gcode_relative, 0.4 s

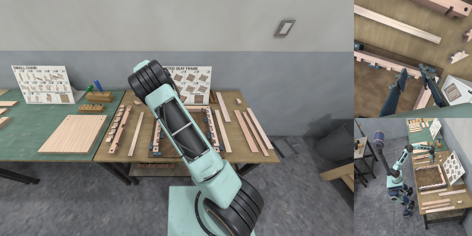R 581 288 97, 1 0 -100, 83 55 1, 40. Base. Head 0 49. Camera -2 135 689, 66 0 -75, 0 -100 0

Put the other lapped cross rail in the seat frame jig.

G91 G1 X-45.0 Y69.0 Z-0.3 A-0.2 B-0.4 C16.9 S40.5
